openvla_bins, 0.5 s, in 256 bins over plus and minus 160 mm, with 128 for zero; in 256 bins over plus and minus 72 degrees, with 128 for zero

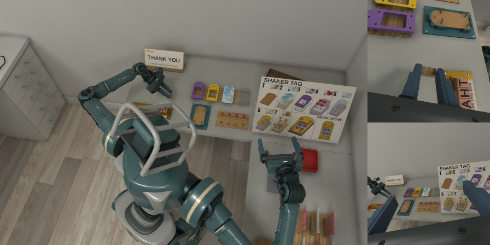R 333 68 1132, -3 -72 69, 100 -7 -3, 110. L -81 -156 1710, 70 57 43, -35 80 -48, 24. Base. Camera 1434, -6 -53 -85

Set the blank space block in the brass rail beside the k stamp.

128 128 128 128 128 128 255 128 128 128 128 128 128 0 76 122 144
